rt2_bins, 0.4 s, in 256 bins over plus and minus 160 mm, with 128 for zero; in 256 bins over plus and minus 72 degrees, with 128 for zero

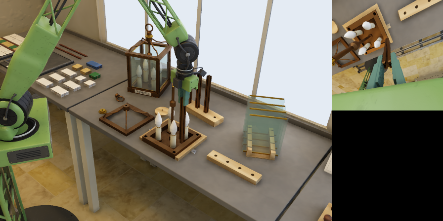R 713 -148 263, 1 0 -100, 37 -93 0, 18. Base. Camera 258 -1290 1029, 27 80 -54, 95 -31 2

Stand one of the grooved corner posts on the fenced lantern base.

0 105 124 109 128 128 142 226 128 128 128
